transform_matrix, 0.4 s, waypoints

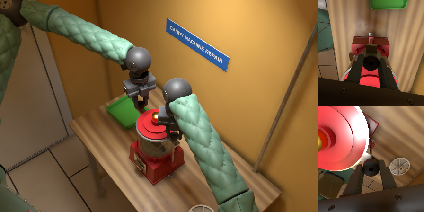R 668 -104 278, 0 0 -100, 72 -70 0, 31. L 669 92 278, 0 0 -100, 98 -19 0, 29. Base. Camera 206 -578 1121, 44 53 -73, 77 -63 1
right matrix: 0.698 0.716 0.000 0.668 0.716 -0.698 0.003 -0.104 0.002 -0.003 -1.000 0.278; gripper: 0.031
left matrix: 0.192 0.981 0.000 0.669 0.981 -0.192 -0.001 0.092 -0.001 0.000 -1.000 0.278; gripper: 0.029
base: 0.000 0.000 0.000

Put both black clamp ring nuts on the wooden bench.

right matrix: 0.717 0.697 0.002 0.672 0.697 -0.717 0.000 -0.108 0.002 0.001 -1.000 0.295; gripper: 0.018
left matrix: 0.200 0.980 -0.001 0.671 0.980 -0.200 -0.001 0.093 -0.001 -0.001 -1.000 0.299; gripper: 0.018
